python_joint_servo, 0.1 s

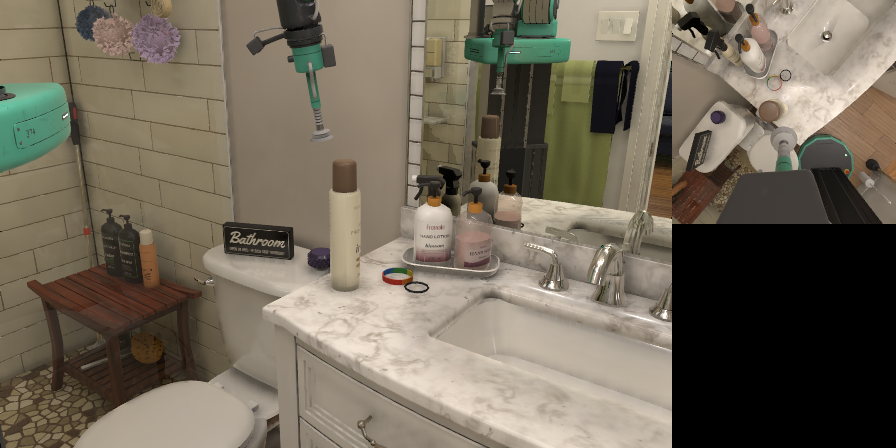R joints -33 46 1 79 -3 45 35, 546 310 321, 15 6 -99, 0 -100 -6, 40. Torso joints 975. Camera 453 -820 547, 10 94 -33, 99 -11 -1
arm.servo_j([-0.580, 0.795, 0.016, 1.373, -0.046, 0.794, 0.612])
arm.gripper.move(0.040)
torso.move(0.975)

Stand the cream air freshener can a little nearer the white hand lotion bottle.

finish()
